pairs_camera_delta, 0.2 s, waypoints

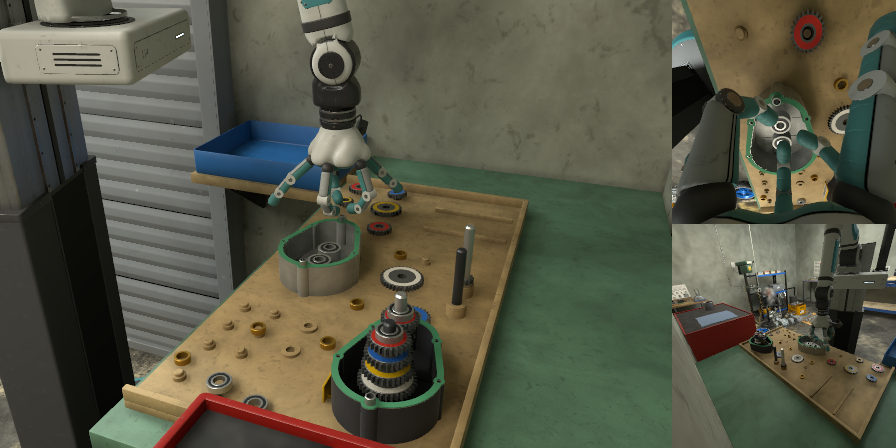R 9 -26 1047, 4 90 43, 20 41 -89, 32, tips 0 -24 133, 112 -36 130, 14 19 133, -14 19 133, -112 -37 129. Base. Camera 527, 0 -90 -43

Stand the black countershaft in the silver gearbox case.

position x=+14 y=+0 z=-16 rotation rx=+0.0 ry=-0.8 rz=+1.6 grip=-1 thumb thumb_x=+0 thumb_y=+0 thumb_z=+1 index index_x=+1 index_y=+0 index_z=+0 middle middle_x=+0 middle_y=+0 middle_z=+0 ring ring_x=+0 ring_y=+0 ring_z=+0 little little_x=+0 little_y=+0 little_z=+0 | base forward=+0 left=+0 turn_left=+0.0
